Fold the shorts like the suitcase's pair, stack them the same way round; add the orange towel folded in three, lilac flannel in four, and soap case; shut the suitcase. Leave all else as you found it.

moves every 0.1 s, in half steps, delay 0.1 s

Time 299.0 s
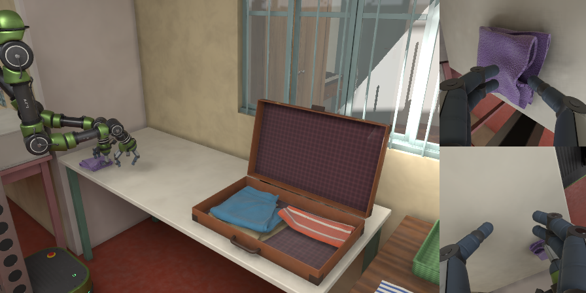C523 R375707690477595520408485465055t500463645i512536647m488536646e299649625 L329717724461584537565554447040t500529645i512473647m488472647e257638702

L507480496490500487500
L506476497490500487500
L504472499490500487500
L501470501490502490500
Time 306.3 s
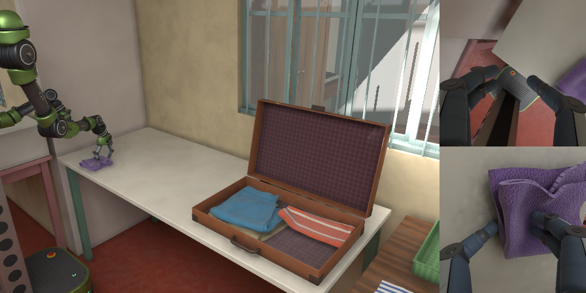C523 R327724741486598483437478426029t500479643i512526645m488525645e305643656 L272689754487598512597515482039t500529645i512473647m488472647e206648688

R497502494497500503500t500522492i500480495m500480495
R496502493497500503500t500511497i500487497m500487497
R496504493496500504500t500501502i500494500m500494500
R496504493494500506500t500498504i500497501m500497501
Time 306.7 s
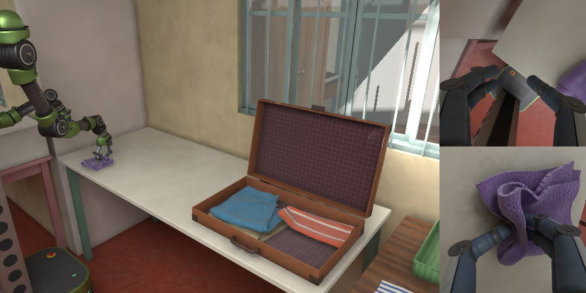C523 R326724741485597482437476426008t500491639i512516644m488516644e305643657 L272689754487598512597515482039t500529645i512473647m488472647e206648688

R496506493492500506500t500497503
R496506493492500506500t500494503i500501501m500501501
R494506492490500507500t500492503i500503501m500503501
R494506492492500509500t500492504i500504502m500504502
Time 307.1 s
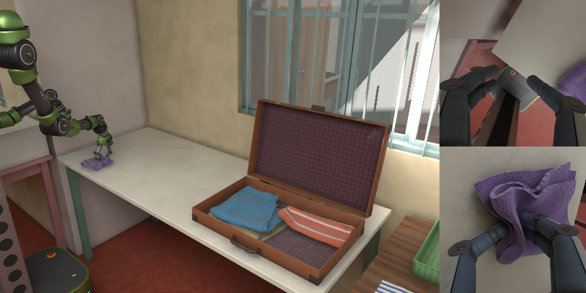C523 R326724740480595476439469427017t500483644i512517645m488517645e306642659 L272689754487598512597515482039t500529645i512473647m488472647e206648688

R494506492489500509500t500498501i500501501m500501501
R496506493487500510500t500508498i500495499m500495499
R496506493486500512500t500518492i500487495m500487495
R496504493486500512500t500526486i500479491m500479491
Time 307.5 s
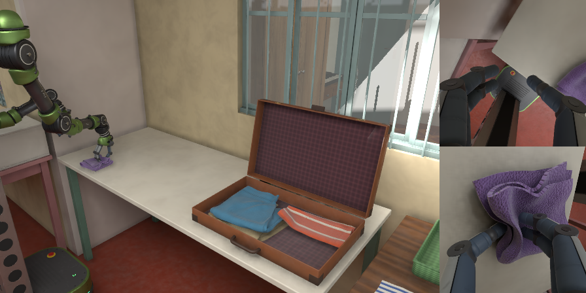C523 R325725739475592470441461429011t500488643i512515645m488515645e308640664 L272689754487598512597515482039t500529645i512473647m488472647e206648688

R497504494487500510500t500524486i500478490m500478490
R499506496489500509500t500521488i500479491
R499506496493500507500m500479491
R499504496494500506500
